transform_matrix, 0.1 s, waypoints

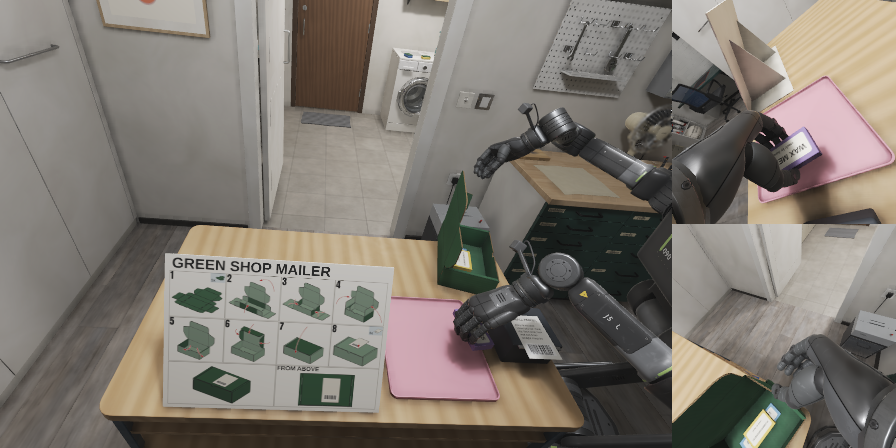R 571 -177 1112, 41 51 -75, 44 -84 -33, 22, tips 15 29 125, 21 65 125, 4 65 125, -13 66 122, -28 68 110. L 567 288 947, 1 -3 -100, -91 -40 0, 43, tips 16 -15 124, 21 -73 126, 4 -73 125, -13 -73 121, -28 -70 109. Base. Camera 804 836 1564, 15 -78 -61, -96 -27 10
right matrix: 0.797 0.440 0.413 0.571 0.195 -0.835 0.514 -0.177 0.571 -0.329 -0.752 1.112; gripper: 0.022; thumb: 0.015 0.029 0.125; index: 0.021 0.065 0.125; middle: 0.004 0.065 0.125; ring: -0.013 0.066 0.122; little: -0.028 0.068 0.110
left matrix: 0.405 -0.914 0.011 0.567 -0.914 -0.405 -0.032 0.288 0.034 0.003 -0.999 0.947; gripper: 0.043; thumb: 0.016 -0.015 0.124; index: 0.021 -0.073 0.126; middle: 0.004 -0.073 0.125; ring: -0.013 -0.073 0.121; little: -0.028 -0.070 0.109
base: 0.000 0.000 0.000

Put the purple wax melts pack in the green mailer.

right matrix: 0.797 0.440 0.413 0.571 0.194 -0.835 0.515 -0.177 0.571 -0.330 -0.751 1.112; gripper: 0.021; ring: -0.012 0.067 0.122; little: -0.028 0.069 0.110
left matrix: 0.202 -0.979 0.005 0.537 -0.979 -0.202 -0.033 0.206 0.033 0.002 -0.999 0.974; gripper: 0.028; thumb: 0.016 -0.028 0.123; index: 0.021 -0.066 0.124; middle: 0.004 -0.069 0.124; ring: -0.013 -0.071 0.121; little: -0.028 -0.069 0.109
base: 0.000 0.001 0.000
